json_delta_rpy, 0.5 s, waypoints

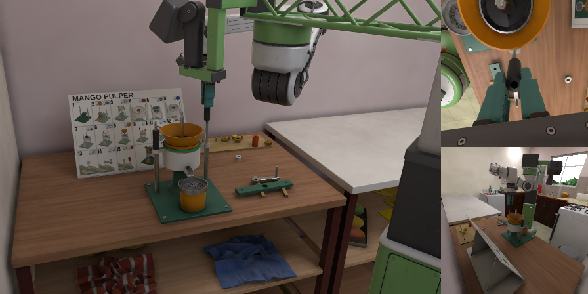R 621 -83 309, 0 1 -100, 85 -52 0, 19. Base. Camera -175 910 703, 55 -74 -40, -79 -61 4

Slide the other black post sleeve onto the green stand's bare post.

{"arm": {"position": {"x": -0.1, "y": 0.8, "z": -70.6}, "rotation": {"roll": 0.1, "pitch": 0.0, "yaw": 0.0}, "grip": 0.01}}
